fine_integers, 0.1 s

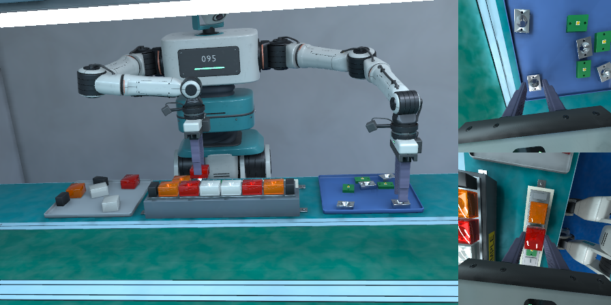R 346 -38 75, 0 0 -100, -100 6 0, 45. L 533 541 42, 0 0 -100, -100 5 0, 41. Base. Camera 1877 176 659, -94 -7 -33, -5 100 -7
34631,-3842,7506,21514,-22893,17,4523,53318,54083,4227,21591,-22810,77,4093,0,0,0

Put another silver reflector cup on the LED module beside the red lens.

34629,-3867,7532,21511,-22897,15,3525,53324,54077,4262,21639,-22837,65,4093,-17,-1,0
